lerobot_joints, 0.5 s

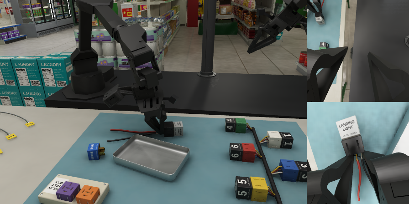R joints 45 31 82 12 66 116, 376 -95 870, -11 15 -98, 96 26 -7, 17. L joints 61 -21 122 25 50 131, 167 138 1038, -5 -59 -81, -99 14 -4, 42. Camera 912 37 1196, -88 -24 -41, -24 97 -4
{"right_j1.pos": 45.4, "right_j2.pos": 31.1, "right_j3.pos": 81.7, "right_j4.pos": 11.8, "right_j5.pos": 65.9, "right_j6.pos": 115.9, "right_grip.pos": 26, "left_j1.pos": 61.3, "left_j2.pos": -20.8, "left_j3.pos": 122.2, "left_j4.pos": 24.9, "left_j5.pos": 50.2, "left_j6.pos": 130.9, "left_grip.pos": 64}

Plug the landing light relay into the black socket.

{"right_j1.pos": 45.4, "right_j2.pos": 31.1, "right_j3.pos": 81.6, "right_j4.pos": 12.2, "right_j5.pos": 66.6, "right_j6.pos": 115.7, "right_grip.pos": 70, "left_j1.pos": 61.3, "left_j2.pos": -20.9, "left_j3.pos": 122.2, "left_j4.pos": 24.9, "left_j5.pos": 50.2, "left_j6.pos": 130.9, "left_grip.pos": 64}
